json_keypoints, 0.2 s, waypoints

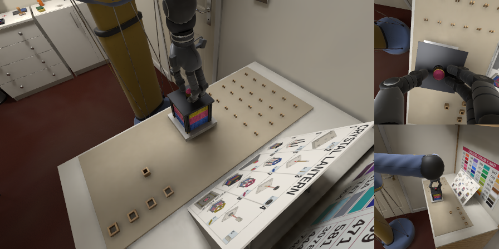R 649 -319 1056, 0 0 -100, 97 -23 0, 40, tips 0 -31 176, 15 33 177, -15 31 178. Base. Camera 953 -675 1472, -41 45 -79, 80 60 -7
{"arm": {"points": [649.0, -319.2, 1175.5, 619.2, -311.7, 1055.6, 678.0, -325.5, 1055.4], "thumb": [0.0, -31.0, 176.3], "index": [15.2, 33.2, 177.3], "middle": [-15.2, 30.6, 177.7]}, "base": [0.0, 0.0, 0.000]}

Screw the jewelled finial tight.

{"arm": {"points": [649.0, -318.5, 1177.0, 614.8, -310.2, 1057.1, 682.2, -325.8, 1056.8], "thumb": [0.0, -39.0, 176.3], "index": [15.2, 38.2, 177.3], "middle": [-15.2, 37.6, 177.7]}, "base": [0.0, 0.1, 0.000]}
